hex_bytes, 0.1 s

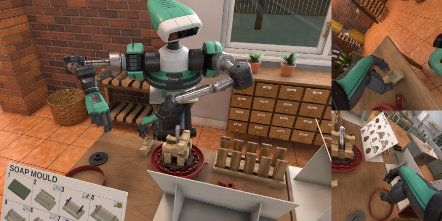R -249 547 808, 1 100 -1, 52 -1 -85, 36, tips 15 21 124, 24 72 126, 6 72 125, -10 40 66, -21 39 60. L -95 732 982, -6 98 -20, 95 0 -30, 37, tips 15 -21 124, 24 -72 125, 7 -73 125, -10 -41 66, -21 -39 59. Base. Camera 1598, -1 51 86, 100 2 0

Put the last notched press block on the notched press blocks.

800800800800800800A048008008008008008008008008008008008008008008008137D884280080080096D7FE8167FF8007E78008007E7800800800800800800800800800800
